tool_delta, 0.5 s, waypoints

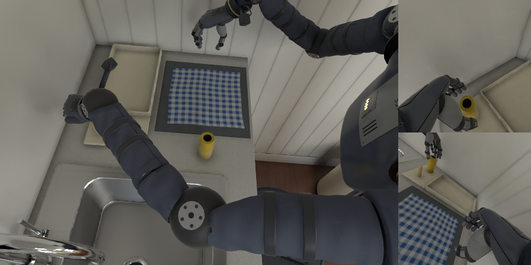R 74 588 709, 0 100 0, -99 0 13, 45, tips 15 17 124, 21 77 125, 4 78 125, -12 78 122, -27 80 109. L -259 625 447, 8 92 38, 98 0 -21, 69, tips 16 -4 125, 22 -89 126, 4 -88 126, -12 -85 122, -28 -88 109. Base. Camera 742, 6 85 53, 100 -7 0

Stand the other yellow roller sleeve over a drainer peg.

R500500500500500500501t500500500i500500500m500499500r500499500 L518574457501500499507t499503500i499496499m500496500r500492500l501495498 B500500500
